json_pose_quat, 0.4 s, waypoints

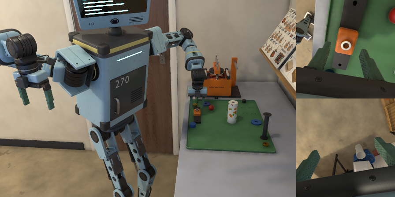R 126 -498 1234, 0 1 -100, 97 26 1, 110. L 236 422 856, -1 0 -100, 86 51 -1, 58. Base. Camera 990 -883 1627, -60 68 -43, 77 64 -7
{"right": {"position": [0.126, -0.498, 1.234], "rotation": [0.001, -0.609, -0.793, -0.005], "gripper": 0.110}, "left": {"position": [0.236, 0.422, 0.856], "rotation": [0.006, -0.493, -0.870, 0.004], "gripper": 0.058}, "base": [0.000, 0.000, 0.000]}

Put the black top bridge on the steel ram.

{"right": {"rotation": [0.000, -0.610, -0.793, -0.004]}, "left": {"position": [0.236, 0.423, 0.808], "rotation": [0.002, -0.493, -0.870, 0.001]}}
